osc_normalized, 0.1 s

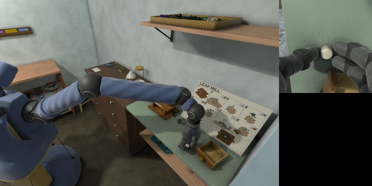R -8 -1198 24, 5 -4 -100, 73 -68 6, 24, tips 0 -24 176, 15 22 178, -15 23 178. Base. Camera -509 -1015 699, 82 14 -56, 16 -99 -2

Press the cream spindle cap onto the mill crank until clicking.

[0.000, 0.000, 0.000, 0.000, 0.000, 0.000, 0.70, 0.000, 0.011, 0.004, 0.000, -0.015, 0.004, 0.000, -0.012, -0.002, 0.000, 0.000, 0.000]
